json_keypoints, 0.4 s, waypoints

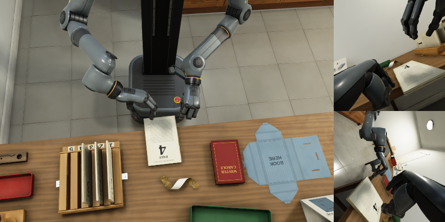R 572 -88 993, 48 29 -83, -13 96 26, 36, tips 17 21 124, 26 73 125, 6 73 125, -15 73 121. L 545 65 893, 50 -23 -83, -86 -12 -49, 0, tips 23 -44 80, 24 -47 124, 6 -44 75, -13 -40 67. Base. Camera 1006 -71 1975, -41 6 -91, 3 100 5
{"right": {"points": [514.6, -122.9, 1092.6, 576.1, -115.1, 986.0, 568.5, -61.2, 1000.5], "thumb": [16.8, 20.6, 123.6], "index": [25.9, 73.4, 124.6], "middle": [5.6, 73.3, 124.9], "ring": [-15.0, 73.4, 120.9]}, "left": {"points": [484.6, 92.4, 992.6, 536.3, 63.6, 887.8, 553.6, 65.9, 897.5], "thumb": [23.1, -44.0, 80.4], "index": [23.5, -47.4, 123.9], "middle": [5.6, -43.9, 75.0], "ring": [-13.1, -40.4, 67.0]}, "base": [0.0, 0.0, 0.000]}

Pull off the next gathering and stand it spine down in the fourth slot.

{"right": {"points": [512.3, -138.2, 1005.8, 570.2, -110.3, 900.6, 563.4, -59.9, 925.4], "thumb": [16.4, 21.0, 123.6], "index": [26.2, 73.4, 124.6], "middle": [5.6, 73.4, 124.8], "ring": [-14.5, 73.5, 120.8]}, "left": {"points": [485.5, 92.0, 991.6, 537.2, 63.2, 886.7, 554.5, 65.5, 896.5], "thumb": [23.2, -43.7, 79.9], "index": [23.5, -46.6, 124.0], "middle": [5.6, -43.6, 75.1], "ring": [-13.1, -40.0, 67.3]}}
